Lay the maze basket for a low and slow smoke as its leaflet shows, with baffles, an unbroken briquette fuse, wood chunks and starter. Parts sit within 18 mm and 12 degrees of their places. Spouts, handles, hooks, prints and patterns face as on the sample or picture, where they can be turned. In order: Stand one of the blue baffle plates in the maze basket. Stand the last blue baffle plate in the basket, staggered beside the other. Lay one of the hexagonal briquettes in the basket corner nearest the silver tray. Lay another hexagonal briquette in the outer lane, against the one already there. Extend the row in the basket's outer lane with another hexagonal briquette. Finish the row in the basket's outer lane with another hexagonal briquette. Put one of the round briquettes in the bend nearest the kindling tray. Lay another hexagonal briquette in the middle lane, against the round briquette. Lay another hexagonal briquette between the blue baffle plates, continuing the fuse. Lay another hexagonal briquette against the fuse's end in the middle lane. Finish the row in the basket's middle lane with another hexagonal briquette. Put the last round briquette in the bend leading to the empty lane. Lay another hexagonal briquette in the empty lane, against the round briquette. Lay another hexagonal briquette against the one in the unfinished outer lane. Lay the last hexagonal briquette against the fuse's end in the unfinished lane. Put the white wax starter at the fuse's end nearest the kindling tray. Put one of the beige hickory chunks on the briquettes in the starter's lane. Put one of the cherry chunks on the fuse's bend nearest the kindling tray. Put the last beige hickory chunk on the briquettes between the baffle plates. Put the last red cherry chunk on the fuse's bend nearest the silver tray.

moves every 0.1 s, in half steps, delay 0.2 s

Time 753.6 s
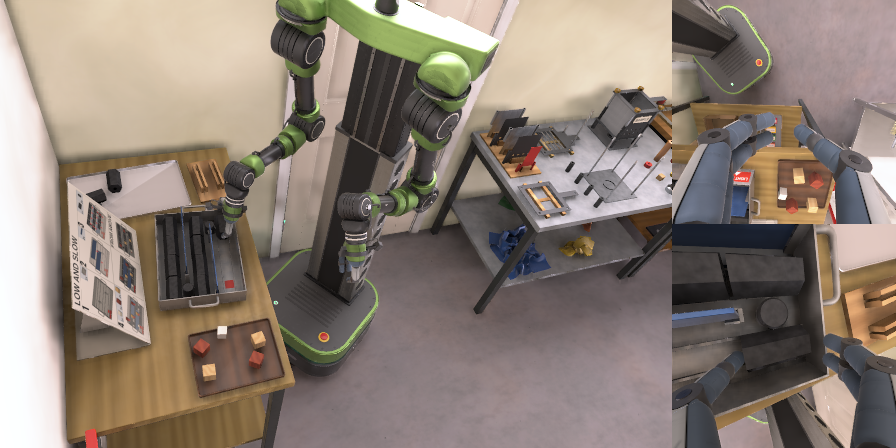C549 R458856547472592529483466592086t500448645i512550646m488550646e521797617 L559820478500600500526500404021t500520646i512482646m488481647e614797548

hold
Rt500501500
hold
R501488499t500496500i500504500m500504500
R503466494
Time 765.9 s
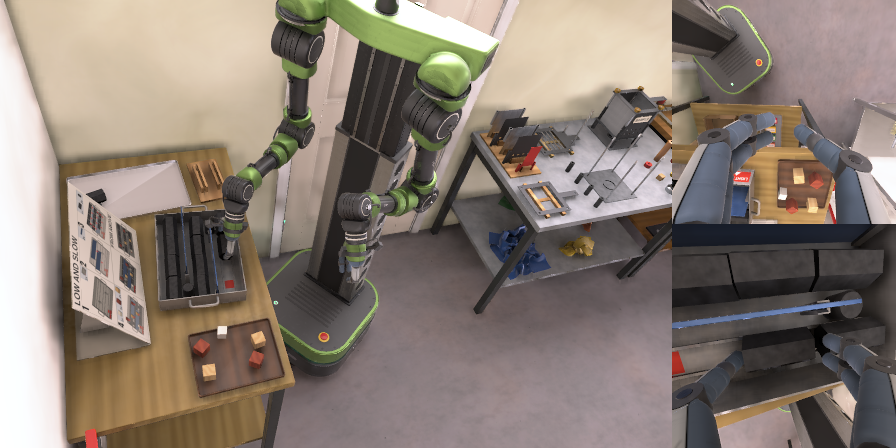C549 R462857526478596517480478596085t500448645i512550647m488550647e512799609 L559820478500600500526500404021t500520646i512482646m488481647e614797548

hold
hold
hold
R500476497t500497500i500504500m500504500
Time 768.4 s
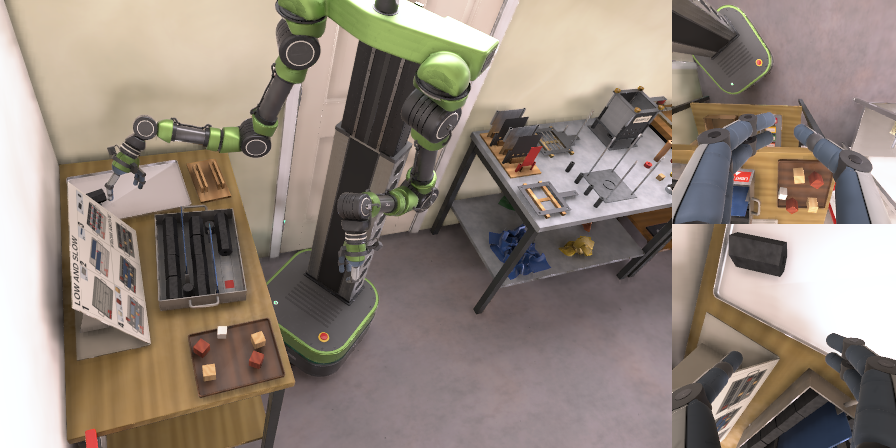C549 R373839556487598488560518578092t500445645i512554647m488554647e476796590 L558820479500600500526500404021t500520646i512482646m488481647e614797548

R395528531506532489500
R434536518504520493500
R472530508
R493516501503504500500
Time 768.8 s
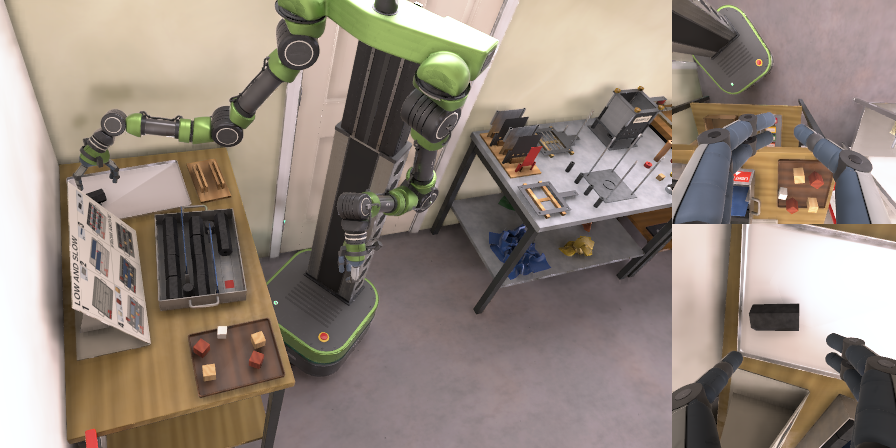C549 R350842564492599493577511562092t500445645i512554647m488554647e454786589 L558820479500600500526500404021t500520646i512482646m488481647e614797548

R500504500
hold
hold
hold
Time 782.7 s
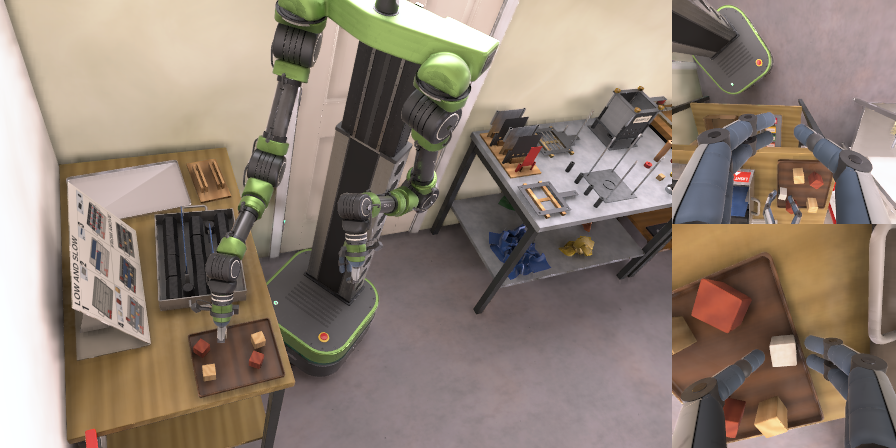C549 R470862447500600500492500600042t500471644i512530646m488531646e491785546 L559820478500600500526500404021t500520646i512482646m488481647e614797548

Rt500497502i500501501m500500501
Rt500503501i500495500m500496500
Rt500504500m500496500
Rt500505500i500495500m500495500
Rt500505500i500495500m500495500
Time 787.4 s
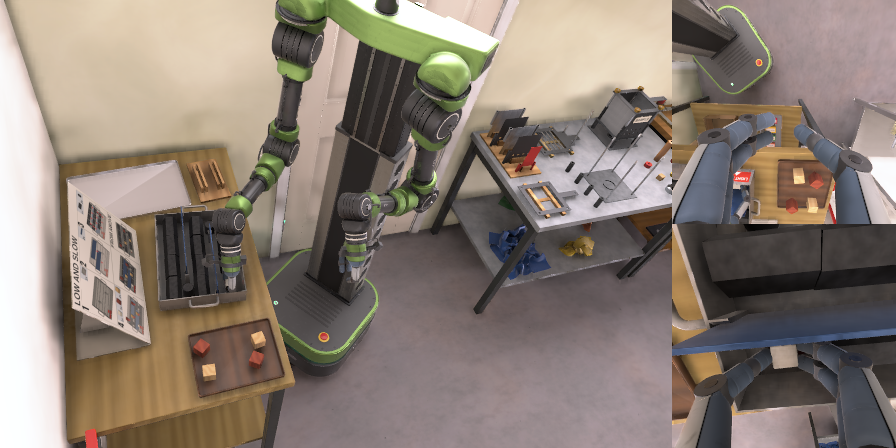C549 R471861489498600501476498597023t500480645i512520647m488520646e501800585 L559820478500600500526500404021t500520646i512482646m488481647e614797548

Rt500498500i500502500m500502500
Rt500498500i500502500m500503500
Ri500502500m500502500
R500496503
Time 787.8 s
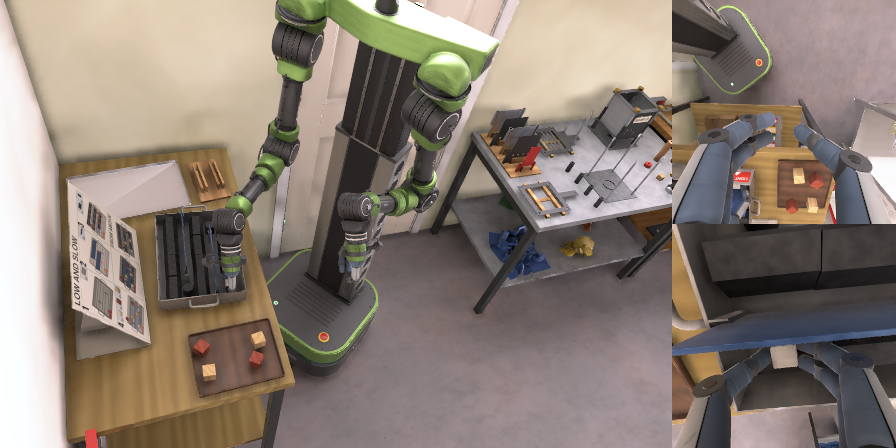C549 R471861489498600501476498597026t500479645i512521647m488522646e501800585 L559820478500600500526500404021t500520646i512482646m488481647e614797548

R501488501
R501476501t500499500
R501462501t500499500m500499500
R500454503t500499500
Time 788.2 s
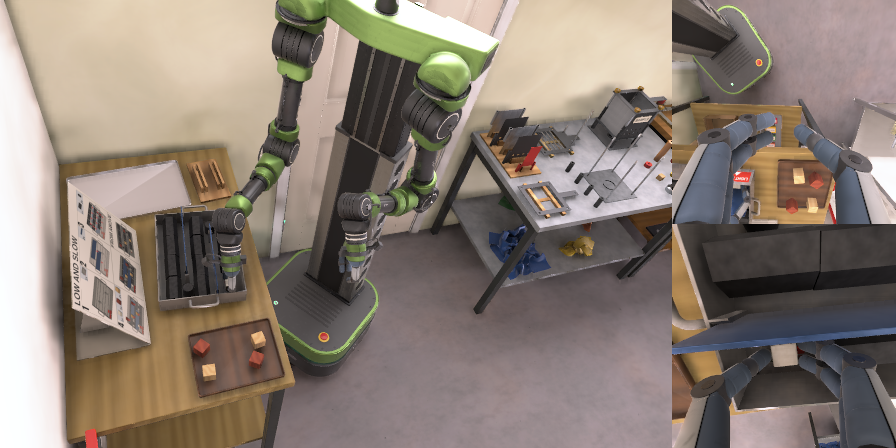C549 R471861489498600501476498597029t500477645i512523647m488524646e501800585 L559820478500600500526500404021t500520646i512482646m488481647e614797548

R500450503t500499500m500499500
R501454501m500501500
R501468501m500501500
hold
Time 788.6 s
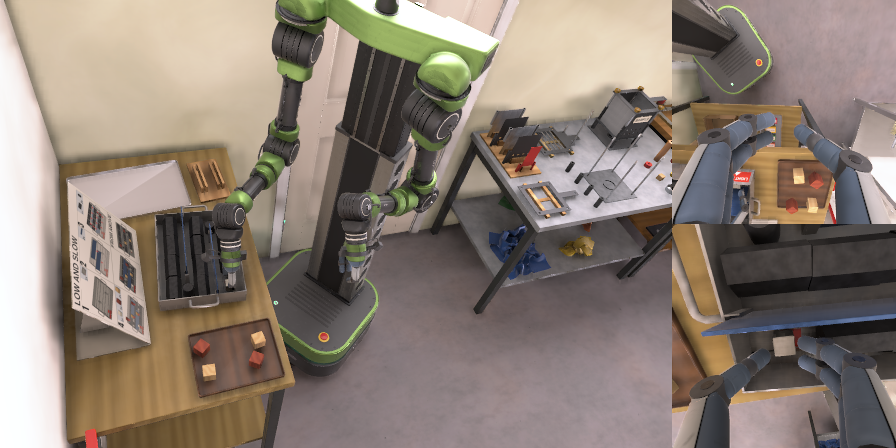C549 R471854489498600501476498597030t500476645i512523647m488523646e501800586 L559820478500600500526500404021t500520646i512482646m488481647e614797548

R501492501
hold
hold
hold
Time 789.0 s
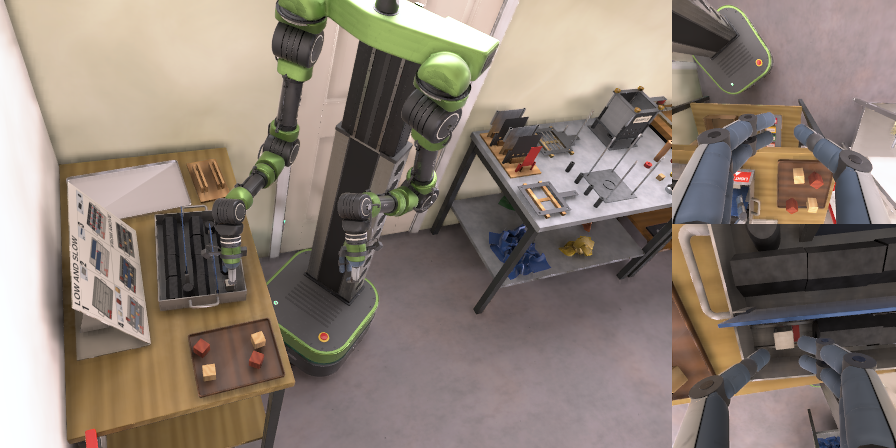C549 R471851489498600501476498597031t500476645i512523647m488524646e501800585 L559820478500600500526500404021t500520646i512482646m488481647e614797548

R498496507506500503500t500491500i500509500m500508500
R497494514511500503500t500483500i500517500m500517500
R497492520518500505500t500476500i500524500m500524500
R497492523520502503500t500473500i500527500m500527500
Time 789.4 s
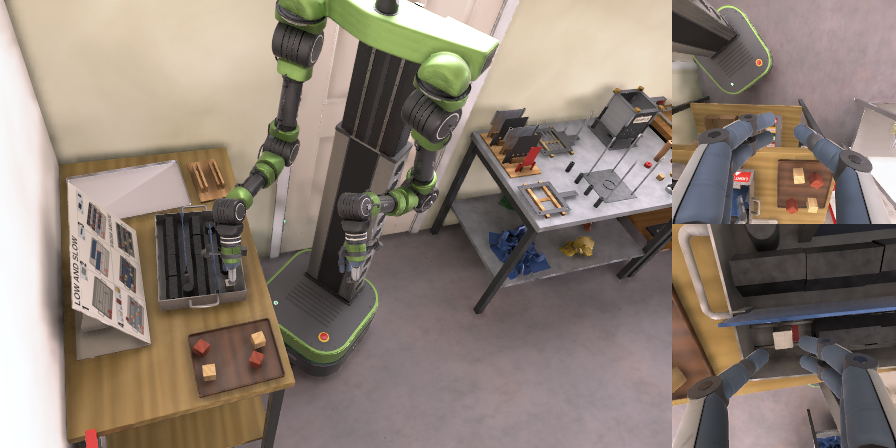C549 R471850490497600503476497597038t500472645i512527647m488527647e501800585 L559820478500600500526500404021t500520646i512482646m488481647e614797548

R495490524521502505500t500472500i500528500m500528500
R495490524521502505500i500520499
R495490524520500506500
R494494522520500506500
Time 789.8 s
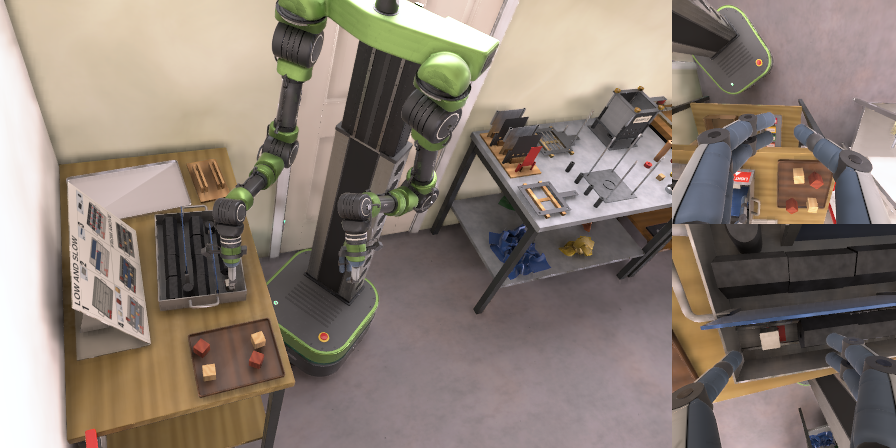C549 R470849493495599513477486596102t500440646i512559648m488559647e500800583 L559820478500600500526500404021t500520646i512482646m488481647e614797548

R495504521518500505500
R497520520517500503500
R500538514
R500552508507500502500
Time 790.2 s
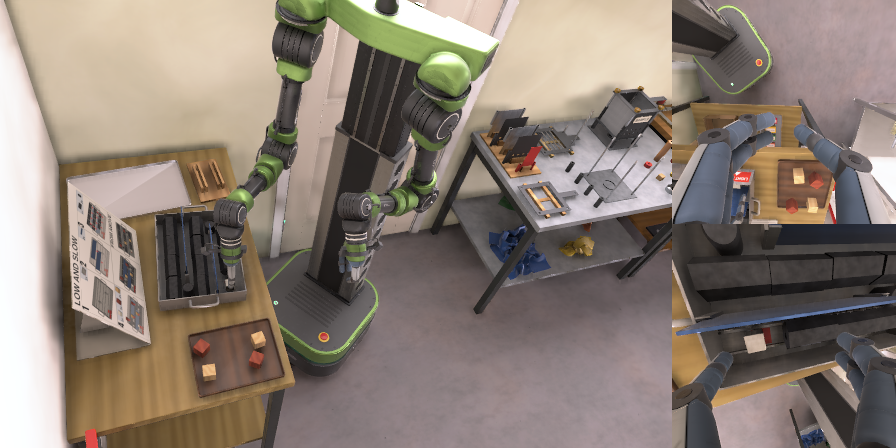C549 R469849497492597524478475594114t500434646i512565647m488565647e499799581 L559820478500600500526500404021t500520646i512482646m488481647e614797548

R498552510
R498544516
R495528527
R494514534
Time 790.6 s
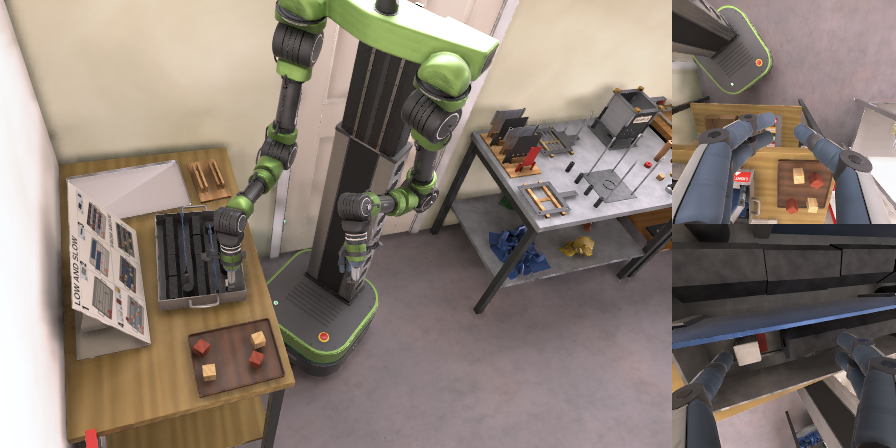C549 R468856498491595528478470593115t500433646i512565646m488565647e499799580 L559820478500600500526500404021t500520646i512482646m488481647e614797548

R492504538
R492500535
R495498527
hold
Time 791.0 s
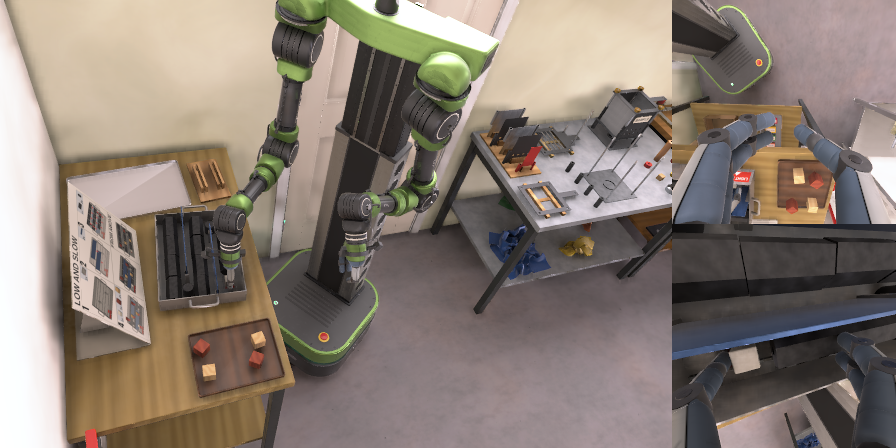C549 R467859503491596528478471593115t500433646i512565646m488565647e500800584 L559820478500600500526500404021t500520646i512482646m488481647e614797548

hold
hold
hold
R503476497
R504450490500498500500
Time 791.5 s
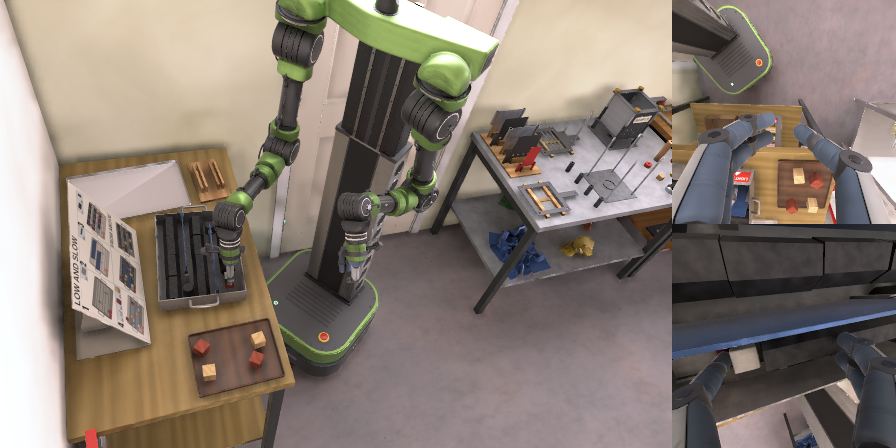C549 R467859506491596528478471593115t500433646i512565646m488565647e501800586 L559820478500600500526500404021t500520646i512482646m488481647e614797548

R505412487
R509392483497498500500
R519400462494496497500
R536426433492492497500
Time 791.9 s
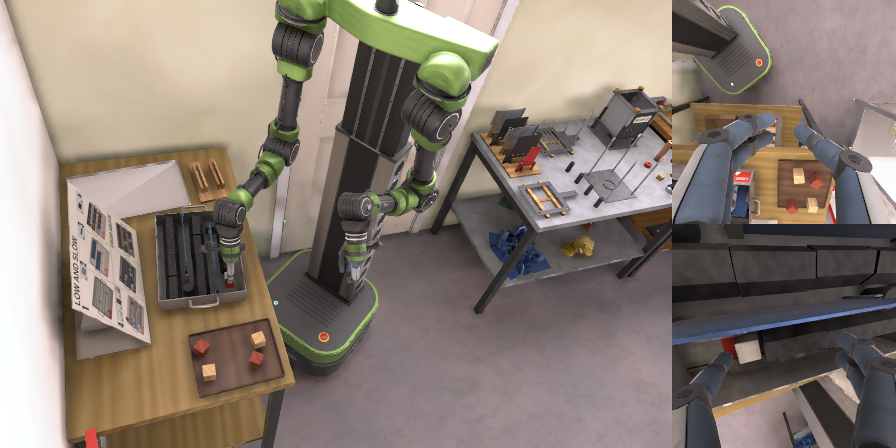C549 R467853504491596528477471593115t500433646i512565646m488565647e501800585 L559820478500600500526500404021t500520646i512482646m488481647e614797548

R553462399487488495500
R567488373483486494500
R576504359480484491500
R579510353480484491500
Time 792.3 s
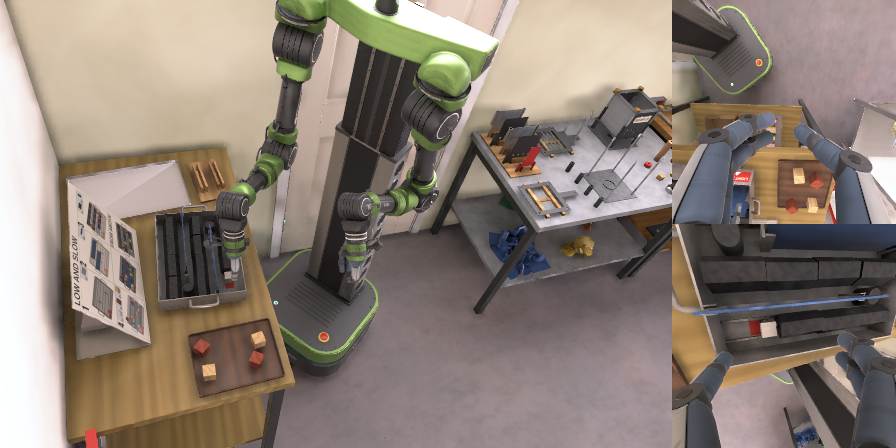C549 R472839495491597524473475593115t500433646i512565646m488565647e499799578 L559820479500600500526500404021t500520646i512482646m488481647e614797548

R579512351478484491500
R577512352478484491500
R576516356479484490500
R571520366479486490500
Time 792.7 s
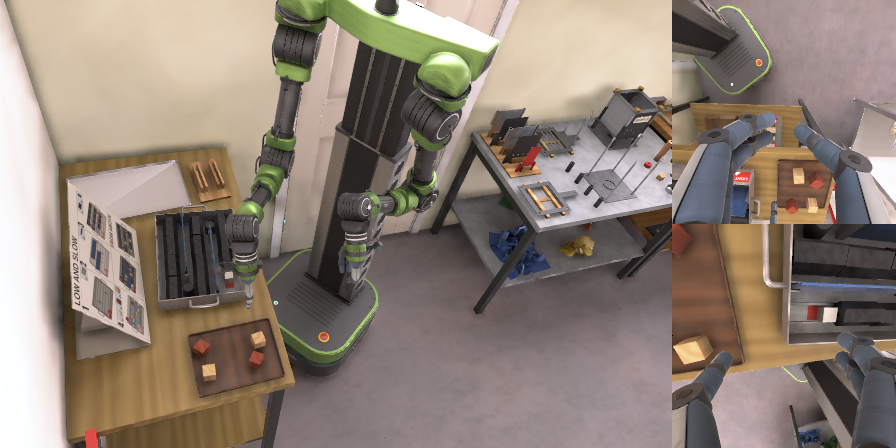C549 R482840474493599515465484592115t500433646i512565646m488565647e498795564 L559820478500600500526500404021t500520646i512482646m488481647e614797548

R555532398485490493500
R536540433489494494500
R518534469
R506520489
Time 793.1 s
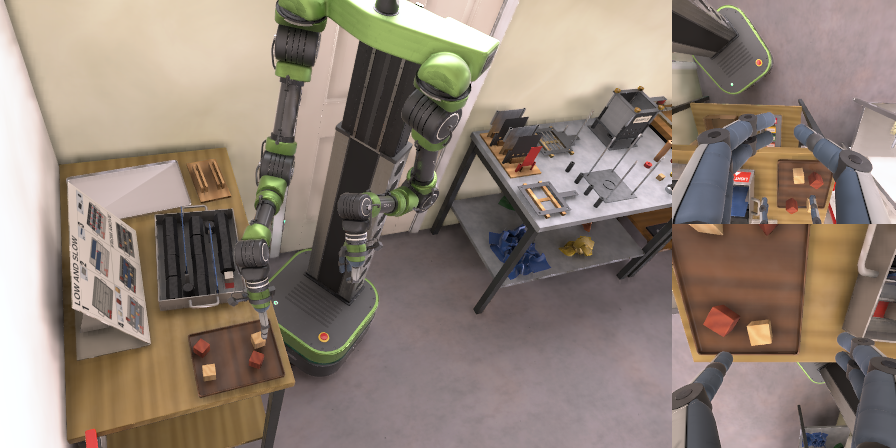C549 R496844449498600503456497590115t500433646i512565646m488565647e499788549 L559820478500600500526500404021t500520646i512482646m488481647e614797548

hold
hold
hold
hold
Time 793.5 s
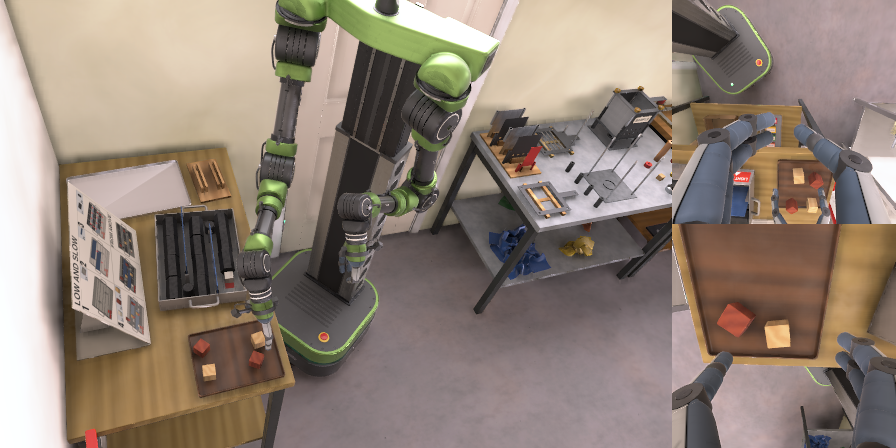C549 R498848444500600500455499589115t500433646i512565646m488565647e499787546 L559820478500600500526500404021t500520646i512482646m488481647e614797548

hold
R499504501t500504500i500495500m500497500
R500508500t500512500i500488500m500489500
R499512499t500512500i500488500m500489500
R500514497t500511500i500488500m500489500
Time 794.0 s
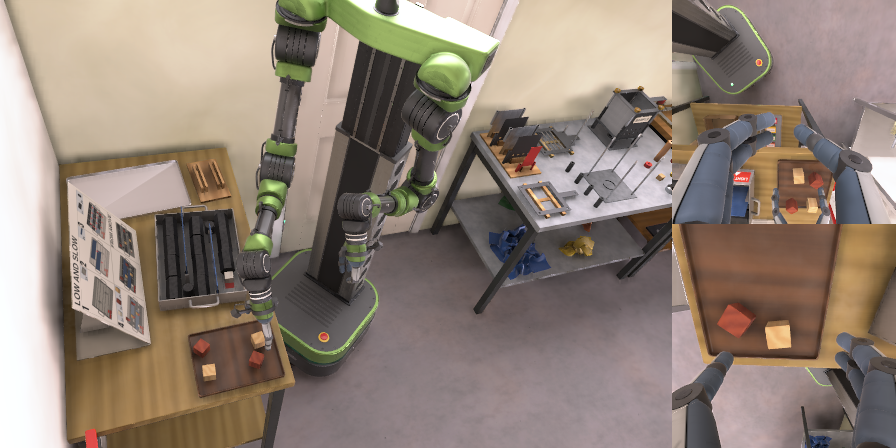C549 R498849444500600500455500589111t500436646i512563647m488564647e499787546 L559820478500600500526500404021t500520646i512482646m488481647e614797548

R500514497t500511500i500488500m500489500
R500514497t500512500i500488500m500489500
R500514500t500512500i500488500m500489500
R500514500t500512500i500488500m500489500
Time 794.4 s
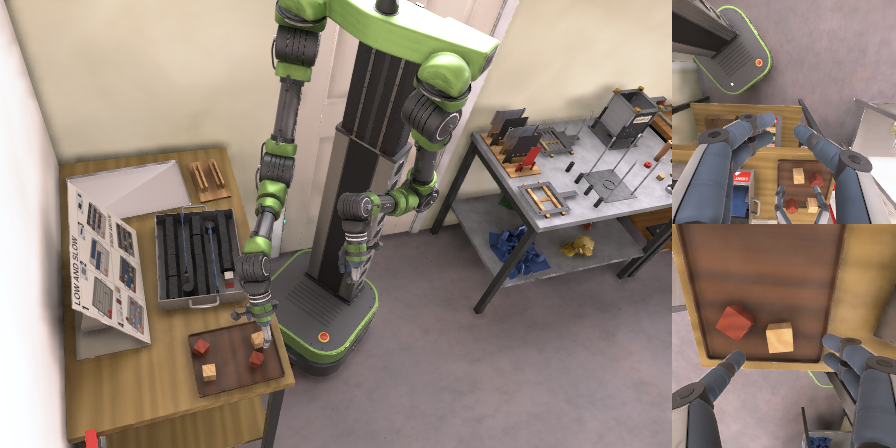C549 R498851443500600500455500589081t500450646i512548646m488549647e499786545 L559820478500600500526500404021t500520646i512482646m488481647e614797548

R500514500t500511500i500489500m500488500
R500514497t500505500i500495500m500495500
R499516499t500504500i500496500m500495500
R499520499m500498500
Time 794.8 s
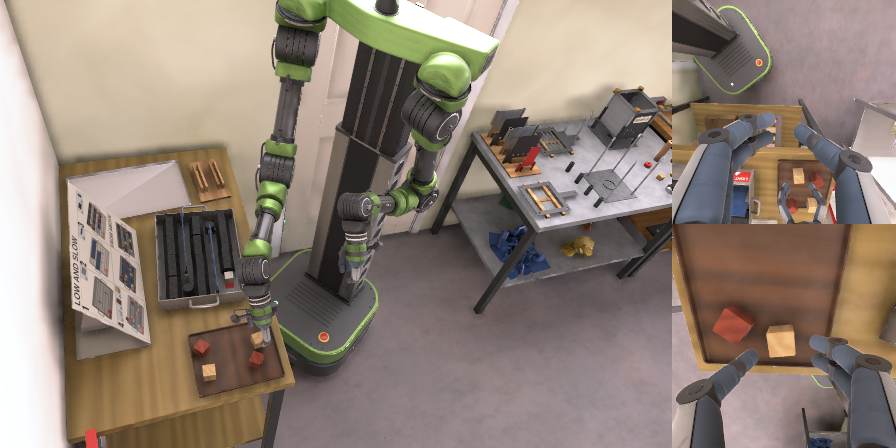C549 R498854443500600500455500589054t500464646i512534647m488536647e499785544 L559820478500600500526500404021t500520646i512482646m488481647e614797548

R500530500t500506499i500496499m500496499
R500536500t500502500i500499500m500498500
R500530503m500498500
Rt500498500
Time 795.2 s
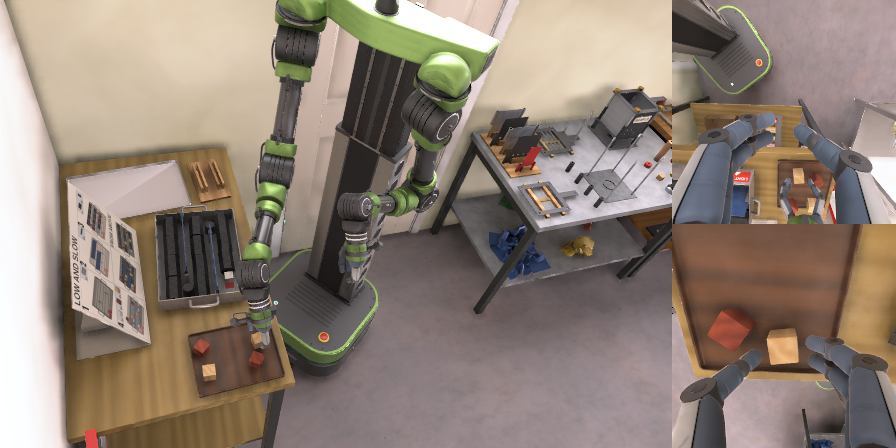C549 R498858442500600500455500589047t500468645i512531646m488533647e499784542 L559820478500600500526500404021t500520646i512482646m488481647e614797548

R500506503
hold
hold
hold
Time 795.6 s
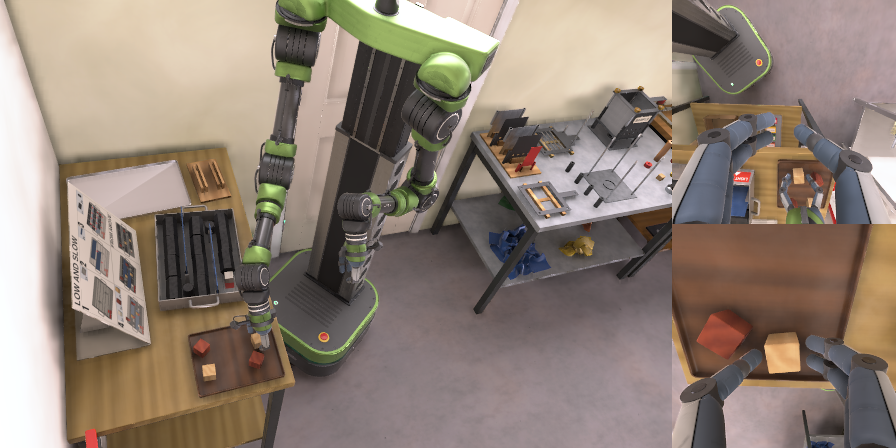C549 R498861442500600500455500589048t500467645i512532646m488532647e499784541 L559820478500600500526500404021t500520646i512482646m488481647e614797548

Rt500505500i500495500m500495500
hold
Ri500495500m500495500
Rt500505500i500495500m500495500
Rt500505500i500495500m500495500
Rt500505500i500495500m500495500
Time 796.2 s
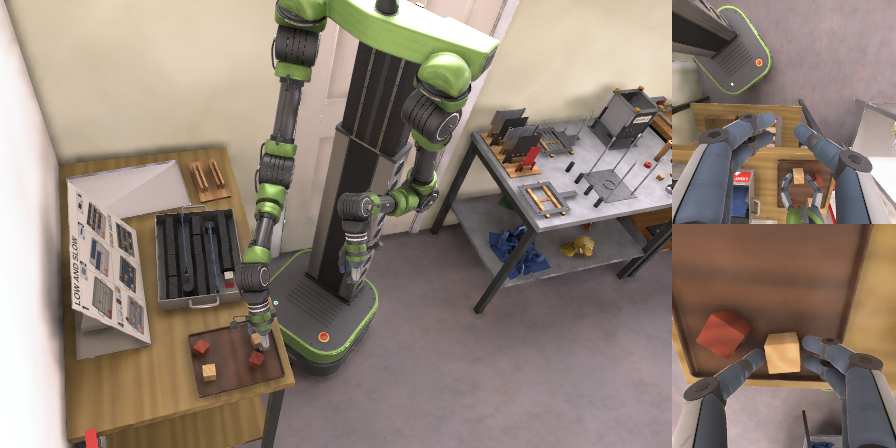C549 R498861442500600500455500589039t500471645i512528646m488528647e499784541 L559820478500600500526500404021t500520646i512482646m488481647e614797548

Rt500505500i500495500m500495500
Rt500502499i500499499m500498499
Rt500506498i500496499m500495499
Rt500510496i500493497m500492497
R501484501t500511497i500492498
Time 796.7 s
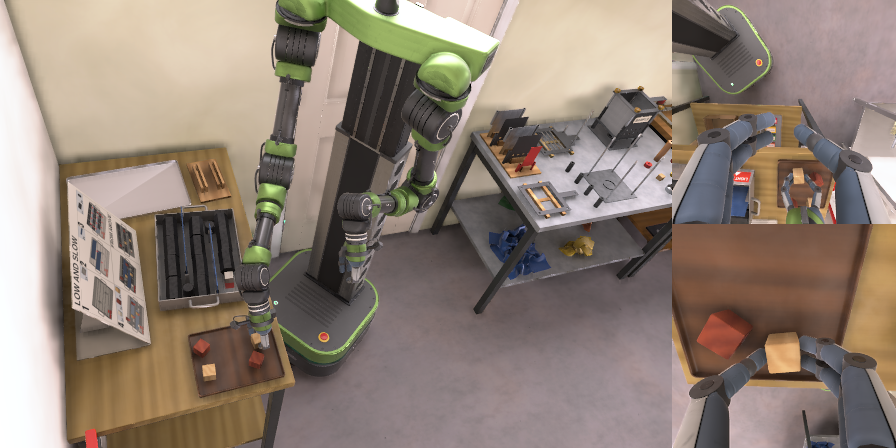C549 R498861442500600500455500589032t500475646i512524647m488524647e499784541 L559820478500600500526500404021t500520646i512482646m488481647e614797548

R501458501i500491498m500491497
R495434513
R488420534
R473426567500504500500
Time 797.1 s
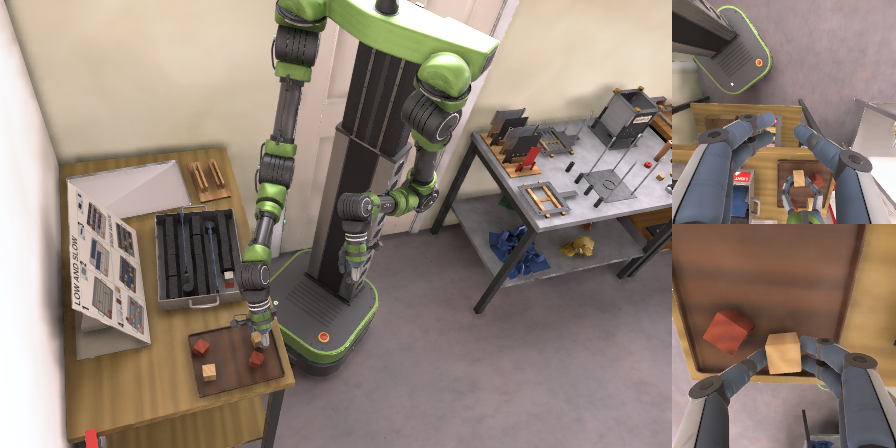C549 R498858442500600500455500589030t500476645i512523646m488523646e499784542 L559820478500600500526500404021t500520646i512482646m488481647e614797548

R458442604500508500500
R444458633500510500500
R437468648500510500500
R435472655500512500500
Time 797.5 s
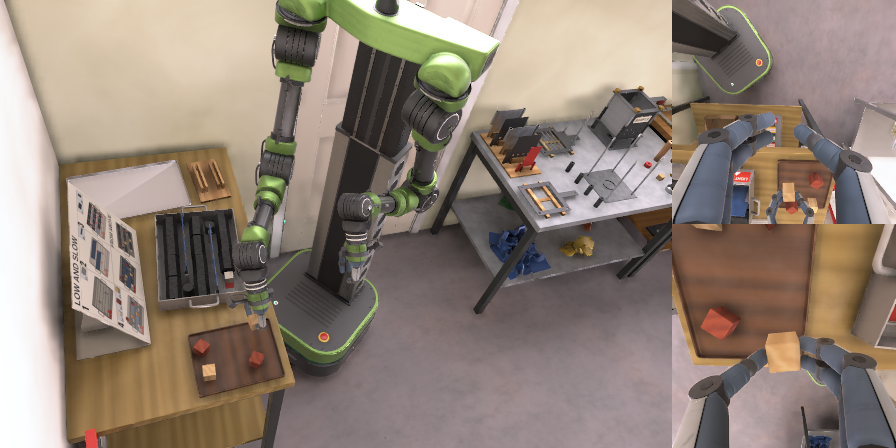C549 R493847453500600499457500590030t500476645i512523646m488523646e499790552 L559820478500600500526500404021t500520646i512482646m488481647e614797548

R435474655501512499500
R435474655503512500500
R435474655503512500500
R437474657501510501500
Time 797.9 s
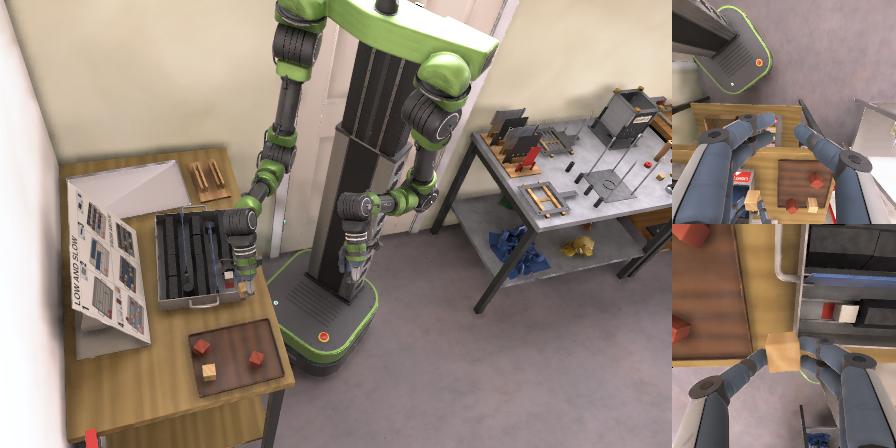C549 R482842477500600499463501593030t500476645i512523646m488523646e499798574 L559820479500600500526500404021t500520646i512482646m488481647e614797548

R437474657501510501500
R437474657501512501500
R437474654501512499500
R441486641501510499500
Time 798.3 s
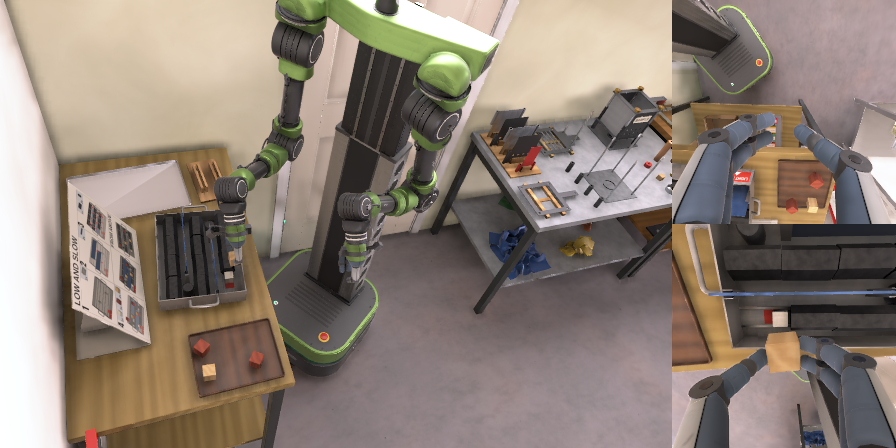C549 R472838502500600499469501595030t500476645i512523646m488523646e504801593 L559820478500600500526500404021t500520646i512482646m488481647e614797548

R452506620501508501500
R465528588501506501500
R480548552
R491550525
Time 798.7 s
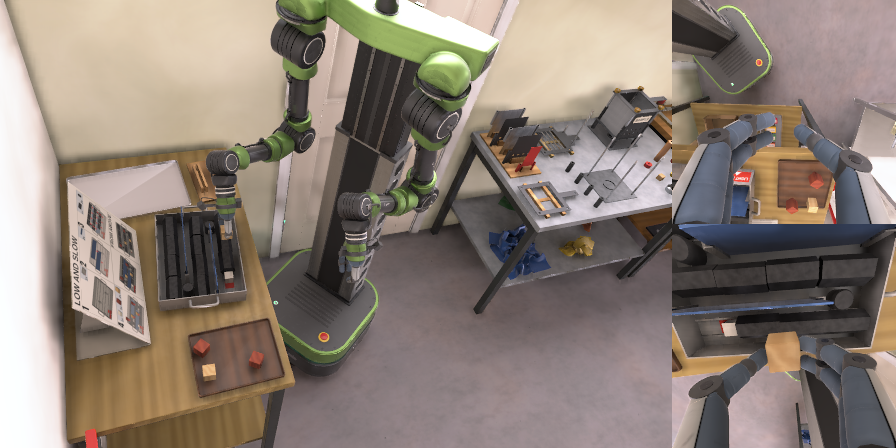C549 R463836524500600499474501597030t500476645i512523646m488523646e513800604 L559820479500600500526500404021t500520646i512482646m488481647e614797548

hold
hold
hold
R501502501
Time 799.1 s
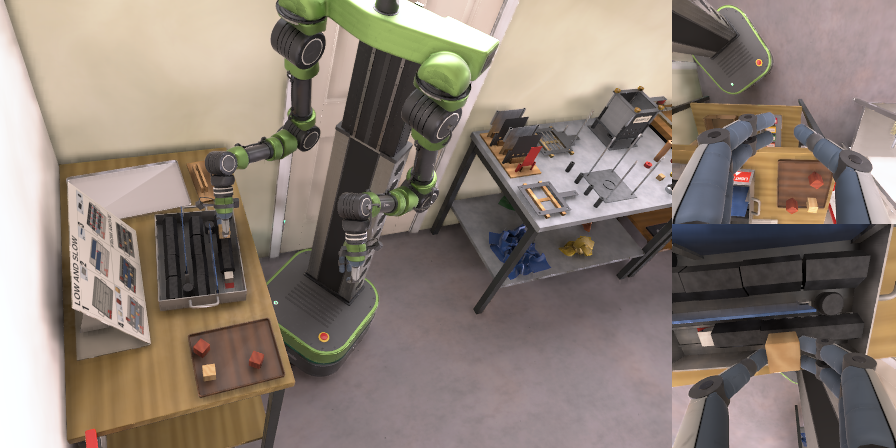C549 R461843529500600500475500597030t500476645i512523646m488523646e517799607 L559820478500600500526500404021t500520646i512482646m488481647e614797548

hold
R501502501
R500516500503500500500
R501530499504502499500
R501540499
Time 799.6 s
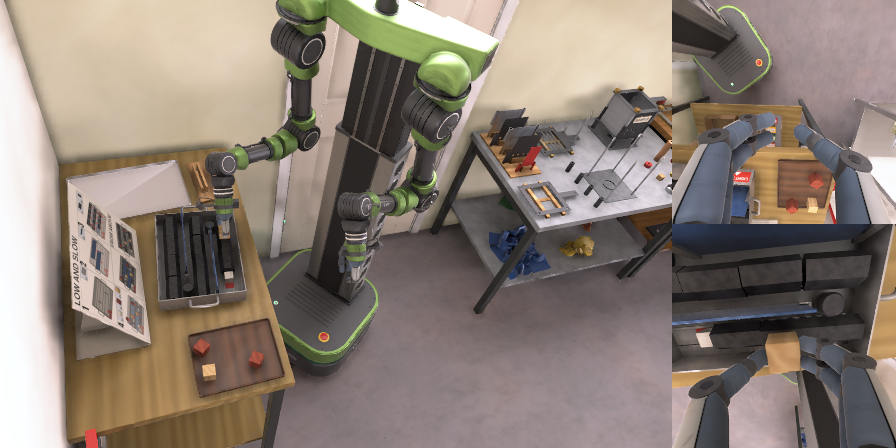C549 R461844529500600500475500597030t500476645i512523646m488523646e517799607 L559820479500600500526500404021t500520646i512482646m488481647e614797548

R501542499
R501530501
hold
hold
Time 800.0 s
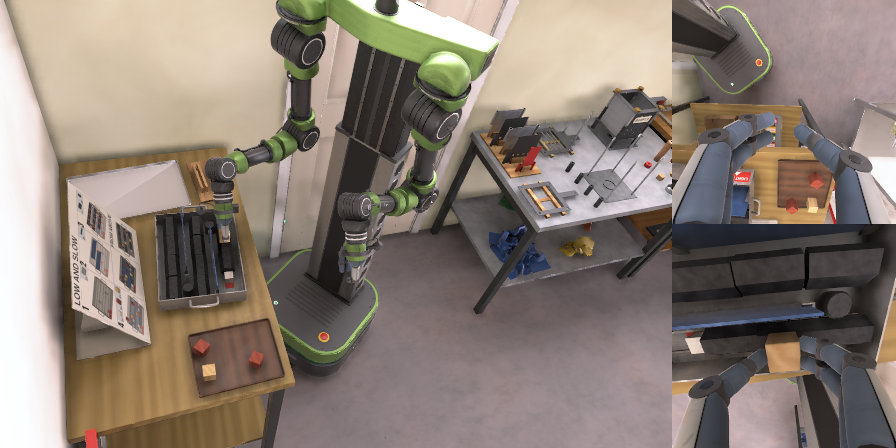C549 R461849528500600502476498597030t500476645i512523646m488523646e516799607 L559820478500600500526500404021t500520646i512482646m488481647e614797548

hold
hold
R501504501t500508498i500494498m500494499
Rt500503500i500498500m500498500
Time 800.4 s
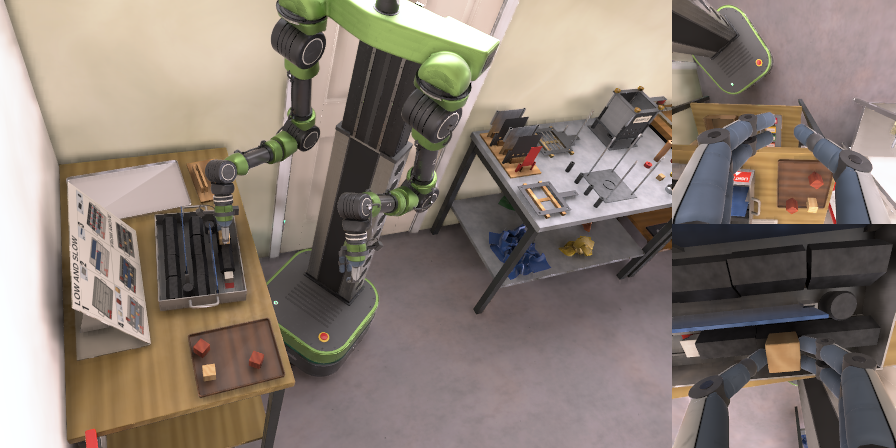C549 R461851528500600501476499597030t500476645i512523646m488523646e516799607 L559820479500600500526500404021t500520646i512482646m488481647e614797548

Rt500499500i500501500m500501500
Rt500498500i500502500m500502500
Rt500497500i500503500m500503500
Rt500497500i500503500m500503500
Rt500497500i500503500
Ri500503500m500502500
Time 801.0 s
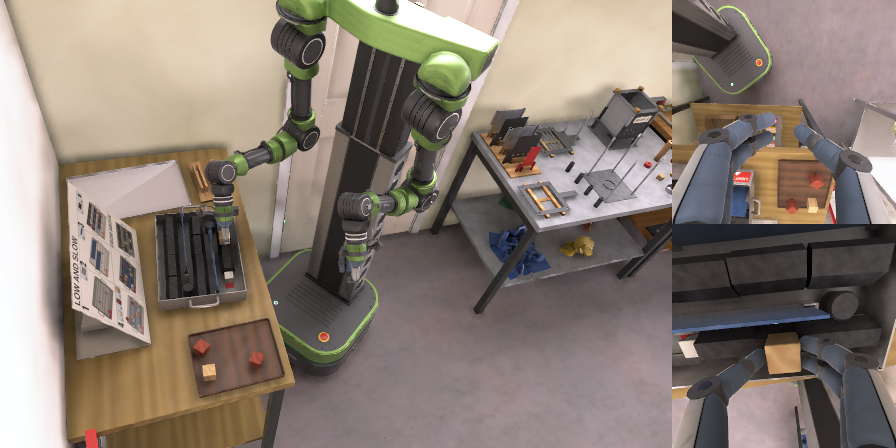C549 R461851528500600502476498597035t500473645i512525646m488525646e516799607 L559820479500600500526500404021t500520646i512482646m488481647e614797548

R501494501m500502500
R501476501
R500454500
R500440494500498500500
R499438482499494501500
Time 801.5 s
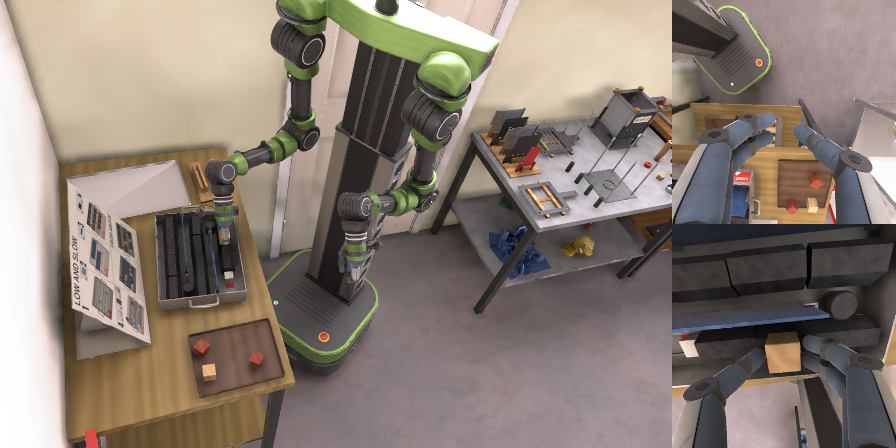C549 R461851529500600502476499597041t500471645i512529647m488528646e516799607 L559820479500600500526500404021t500520646i512482646m488481647e614797548

R493454446498482504500
R490472408498470507500
R485488371497458508500
R482494348494452508500
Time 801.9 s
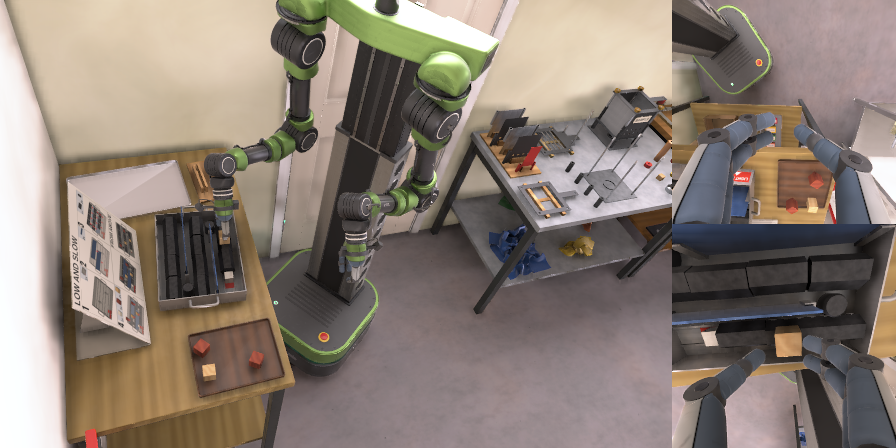C549 R461841525499600501473499596041t500470645i512529647m488529646e514800605 L559820479500600500526500404021t500520646i512482646m488481647e614797548

R480496337493448510500
R479498333493446510500
R480502331491446508500
R481506333488446508500
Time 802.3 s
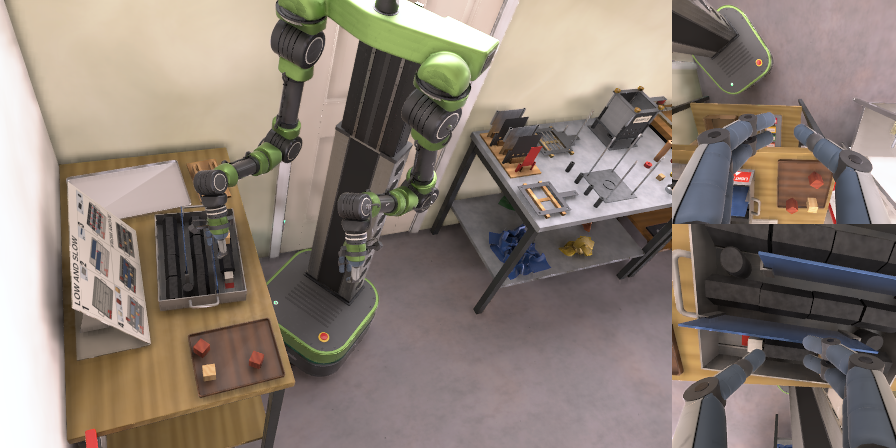C549 R458840506495600499453498588041t500470645i512529647m488529646e500800588 L559820479500600500526500404021t500520646i512482646m488481647e614797548

R481512338488448508500
R481518347489452505500
R486520372490460504500
R488518404491468503500
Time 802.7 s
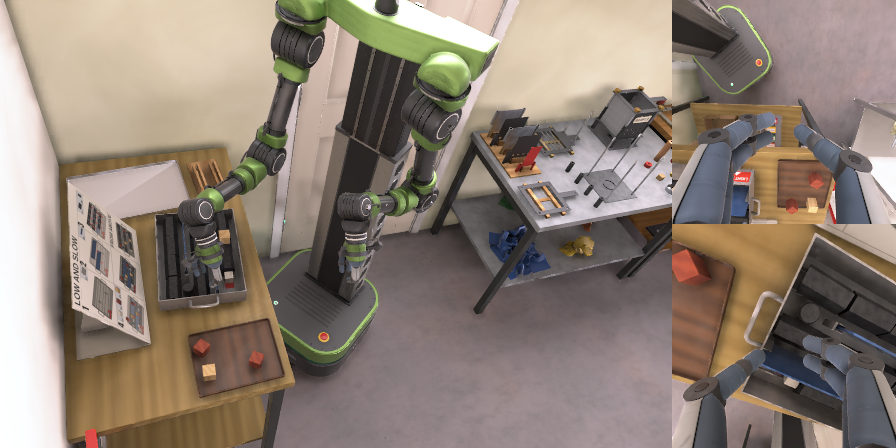C549 R454841475491599492426499567041t500470645i512529647m488529646e488795566 L559820478500600500526500404021t500520646i512482646m488481647e614797548

R494512445494480503500
R498504474
hold
hold
